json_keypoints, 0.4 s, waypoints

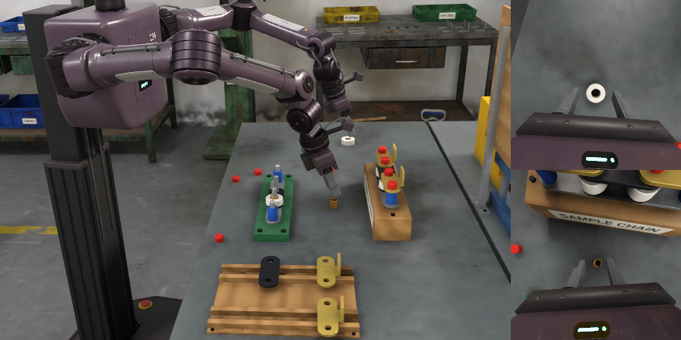R 601 -3 54, 31 14 -94, 41 -91 0, 39. L 587 431 50, 31 13 -94, 40 -92 0, 62. Base. Camera 769 -1267 684, -25 87 -41, 96 26 -4
{"right": {"points": [563.6, -19.4, 167.4, 588.7, 24.1, 54.5, 612.6, -29.6, 54.4]}, "left": {"points": [549.7, 414.5, 162.6, 603.8, 393.2, 50.0, 570.9, 467.9, 49.6]}, "base": [0.0, 0.0, 0.000]}

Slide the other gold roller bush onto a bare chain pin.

{"right": {"points": [563.6, -22.5, 132.6, 588.7, 21.0, 19.7, 612.6, -32.7, 19.7]}, "left": {"points": [549.1, 413.0, 162.2, 603.2, 391.7, 49.6, 570.3, 466.4, 49.3]}}
